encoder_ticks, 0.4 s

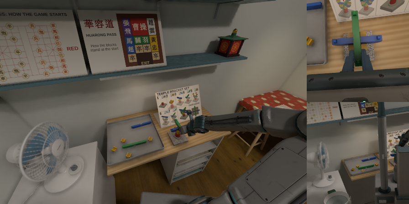R joints 69 41 72 136 -98 20 -122, 510 -15 139, 51 20 -84, 37 -93 0, 15. Torso joints 550. Base. Camera 10 155 746, 80 5 -60, 6 -100 0
2836,2509,2865,3594,934,2278,659,15,550,0,0,2048

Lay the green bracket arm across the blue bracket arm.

2825,2536,2853,3597,873,2295,705,9,550,0,0,2048
